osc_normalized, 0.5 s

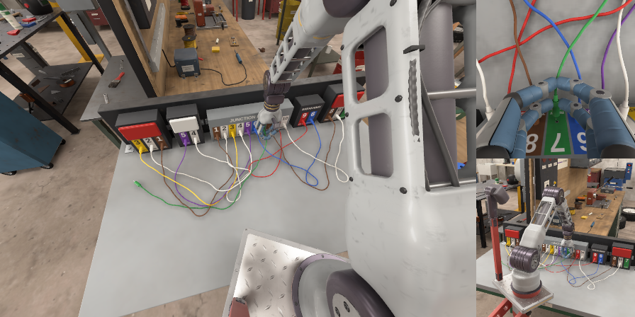R 770 228 52, -2 -1 -100, -47 88 0, 0, tips 18 -4 144, 18 8 144, -18 11 145, -18 -11 145. Base. Head 16 55. Camera 243 210 594, 55 16 -82, 28 -96 0

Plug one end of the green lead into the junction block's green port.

[0.037, 0.017, 0.000, 0.000, 0.000, 0.000, 1.00, 0.000, 0.000, 0.000, 0.000, 0.000, 0.000, 0.000, 0.000, 0.000, 0.000, 0.000, 0.000, 0.000, 0.000, 0.000, 0.000, 0.000]
